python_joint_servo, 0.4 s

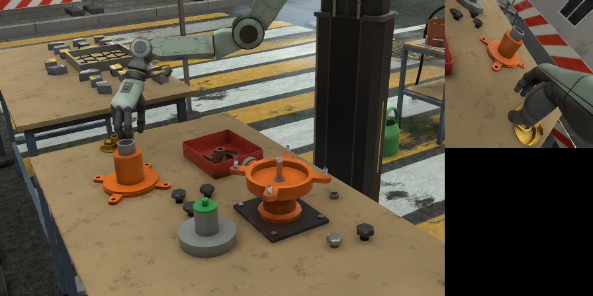R joints 47 30 59 34 -74 -70, 586 -370 843, 0 -1 -100, 95 30 0, 48, tips 19 22 149, 31 90 150, 8 90 150, -13 48 80. Torso joints 734. Base. Camera 1483 853 1440, -66 -62 -41, -67 74 -5
arm.servo_j([0.822, 0.529, 1.021, 0.600, -1.284, -1.222])
arm.gripper.move(0.048)
arm.move_thumb(0.019, 0.022, 0.149)
arm.move_index(0.031, 0.090, 0.150)
arm.move_middle(0.008, 0.090, 0.150)
arm.move_ring(-0.013, 0.048, 0.080)
torso.move(0.734)
base.move(0.000, 0.000, 0.000)

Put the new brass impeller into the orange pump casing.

arm.servo_j([0.823, 0.523, 1.115, 0.448, -1.156, -0.801])
arm.move_index(0.031, 0.089, 0.150)
arm.move_ring(-0.013, 0.048, 0.079)
